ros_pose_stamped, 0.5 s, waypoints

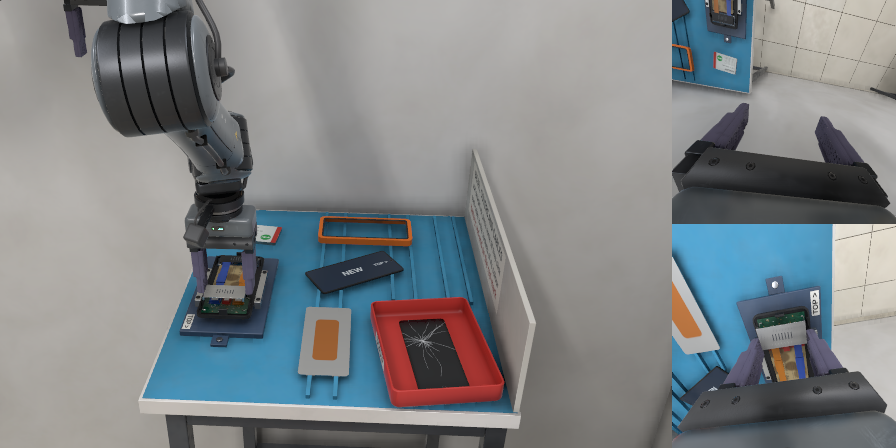R 136 -279 58, 0 0 -100, 0 100 0, 61. L 387 -65 340, 0 0 -100, 0 100 0, 94. Base. Camera -737 -472 655, 87 3 -49, 4 -100 2
right_pose: {position: {x: 0.1362, y: -0.2793, z: 0.0585}, orientation: {x: -0.002, y: 1.000, z: -0.002, w: 0.001}}
right_gripper: {position: 0.0609}
left_pose: {position: {x: 0.3871, y: -0.0647, z: 0.3398}, orientation: {x: 0.000, y: 1.000, z: 0.000, w: 0.000}}
left_gripper: {position: 0.0940}
base: {forward: 0.0000, left: 0.0000, turn_left: 0.000}

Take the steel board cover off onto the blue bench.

right_pose: {position: {x: 0.0659, y: -0.2967, z: 0.0508}, orientation: {x: -0.002, y: 1.000, z: -0.002, w: 0.000}}
right_gripper: {position: 0.0510}
left_pose: {position: {x: 0.3870, y: -0.0650, z: 0.3394}, orientation: {x: 0.000, y: 1.000, z: 0.000, w: 0.000}}
